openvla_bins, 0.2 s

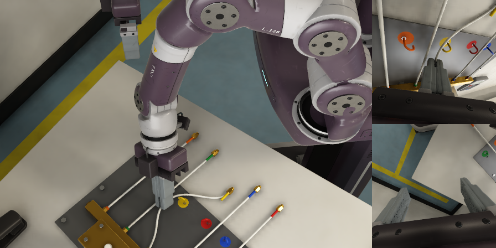R -109 -180 1050, 0 53 85, 10 85 -52, 94. L -43 150 1051, 5 89 46, 77 26 -59, 3. Base. Camera 1008, 0 -53 -85

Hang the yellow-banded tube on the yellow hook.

128 128 128 128 128 128 255 129 131 133 121 121 128 0 128 128 128
